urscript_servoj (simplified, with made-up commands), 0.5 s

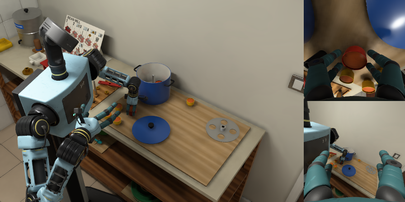R joints 23 38 15 135 129 -80 51, 295 -119 591, -7 99 -10, 96 10 27, 112, tips 19 -66 131, 19 66 131, -19 66 131, -19 -66 131. L joints -54 31 27 119 -143 82 -79, 153 446 55, -15 6 -99, 25 -96 -10, 59, tips 18 37 131, 19 -38 131, -19 -38 131, -19 38 131. Torso joints 903. Base. Camera 759 -818 1363, -26 70 -66, 94 35 0
right: servoj([0.4095, 0.6619, 0.2619, 2.3607, 2.2517, -1.3945, 0.8983])
right: rq_move(0)
right: set_thumb([0.019, -0.066, 0.131])
right: set_index([0.019, 0.066, 0.131])
right: set_middle([-0.019, 0.066, 0.131])
right: set_ring([-0.019, -0.066, 0.131])
left: servoj([-0.9411, 0.5395, 0.4627, 2.0768, -2.5027, 1.4397, -1.3826])
left: rq_move(120)
left: set_thumb([0.018, 0.037, 0.131])
left: set_index([0.019, -0.038, 0.131])
left: set_middle([-0.019, -0.038, 0.131])
left: set_ring([-0.019, 0.038, 0.131])
set_torso([0.903])
set_base([0.000, 0.000, 0.0000])

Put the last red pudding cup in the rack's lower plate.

left: servoj([-0.9424, 0.5381, 0.4635, 2.0780, -2.5029, 1.4385, -1.3831])
left: rq_move(153)
left: set_thumb([0.018, 0.029, 0.131])
left: set_index([0.019, -0.030, 0.131])
left: set_middle([-0.019, -0.030, 0.131])
left: set_ring([-0.019, 0.030, 0.131])
